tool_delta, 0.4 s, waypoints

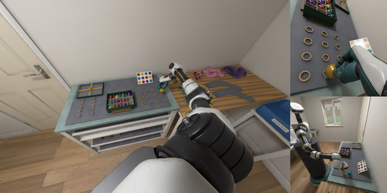R 153 619 640, 0 100 0, -95 0 31, 0, tips 15 35 124, 16 56 125, 6 44 68, -10 40 59, -21 39 54. Base. Head -42 49. Camera 717, 0 76 66, 100 0 0

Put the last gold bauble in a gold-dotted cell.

R553571466500500508501t501512496i502487495m500500496r500501498l500501498 B500500500
